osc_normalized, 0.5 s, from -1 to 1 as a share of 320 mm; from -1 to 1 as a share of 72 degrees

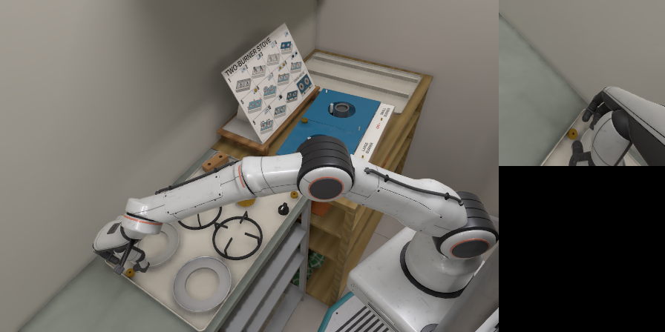R 586 638 50, 0 0 -100, 83 56 0, 28, tips 22 30 160, 24 97 157, 9 62 106, -14 57 94, -30 55 85. Base. Camera -77 595 942, 60 -36 -71, -58 -81 -8

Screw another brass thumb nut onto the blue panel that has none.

[-0.002, -0.001, -0.036, 0.004, -0.002, -0.086, 0.69, 0.002, 0.007, -0.002, 0.001, -0.013, -0.002, 0.000, 0.003, -0.003, 0.000, -0.002, 0.002, 0.000, -0.001, 0.000, 0.000, 0.000, 0.000]
